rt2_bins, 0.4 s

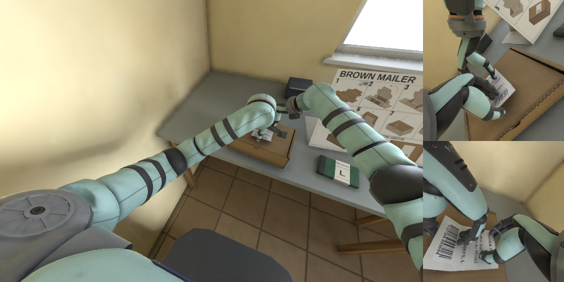R 622 1 92, -20 19 -96, 58 81 4, 37, tips 13 14 104, 18 64 105, 4 64 105. L 550 11 93, -7 1 -100, -99 13 7, 27, tips 12 -19 105, 18 -58 106, 4 -59 105. Base. Head 21 44. Camera 139 29 549, 56 26 -79, 36 -93 -5

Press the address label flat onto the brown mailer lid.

0 128 128 128 128 128 128 128 128 128 128 128 128 128 128 128 128 129 128 127 128 128 128 171 128 128 128 128 128 128 128 128 128 128 128 128 128 128
